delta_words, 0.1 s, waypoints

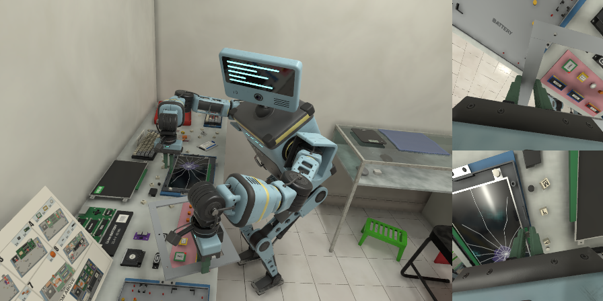R -192 685 1080, 0 100 0, -100 0 3, 10. L -6 630 526, 1 100 0, -36 1 93, 26. Base. Camera 742, 4 48 88, 100 -9 0

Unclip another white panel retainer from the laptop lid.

R left 33 down 10 away 26 tipaway 0 close 10 L right 0 tipaway 0 close 26 B500500500
